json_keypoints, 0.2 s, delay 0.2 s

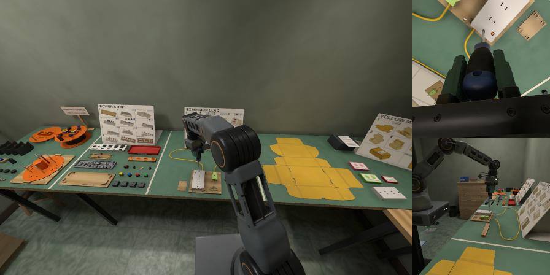R 528 176 203, -13 -12 -98, -70 72 0, 31. Base. Camera 24 162 745, 75 -4 -66, -6 -100 0
{"arm": {"points": [543.9, 191.2, 321.2, 545.7, 157.8, 203.1, 510.0, 194.7, 203.3]}, "base": [0.0, 0.0, 0.000]}

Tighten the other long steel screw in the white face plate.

{"arm": {"points": [549.1, 172.4, 319.2, 524.3, 155.8, 201.1, 532.9, 196.8, 201.0]}}
